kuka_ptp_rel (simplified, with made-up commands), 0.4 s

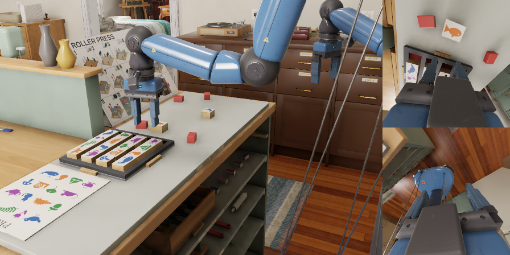R joints 0 -17 130 0 -113 0, 314 -216 106, 0 0 -100, 0 -100 0, 94. L joints 33 9 96 0 -106 -88, 426 437 73, 0 0 -100, -83 -56 0, 44. Torso joints 793. Base. Camera -480 929 456, 76 -54 -37, -59 -81 -3

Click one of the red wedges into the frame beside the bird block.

R: PTP_REL {A1 0.01, A2 -0.08, A3 0.08, A4 0.00, A5 0.02, A6 -0.01}
L: PTP_REL {A1 -7.86, A2 8.30, A3 -11.57, A4 -0.21, A5 3.45, A6 16.83}
